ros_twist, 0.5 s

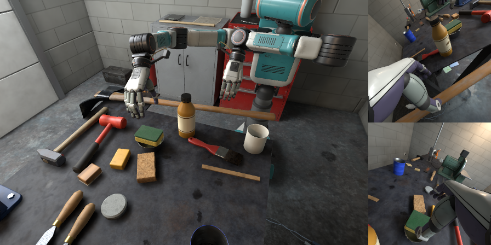R 701 -391 186, 12 28 -95, 99 0 12, 90, tips 15 -5 122, 22 100 120, 4 100 123, -13 101 119, -28 98 100. L 400 -191 117, -5 -15 -99, -99 -12 7, 65, tips 15 -7 122, 21 -88 123, 4 -88 123, -13 -89 120, -28 -89 104. Camera 1171 -63 595, -70 -29 -65, -37 93 -2

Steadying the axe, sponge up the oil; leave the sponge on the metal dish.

finished: true
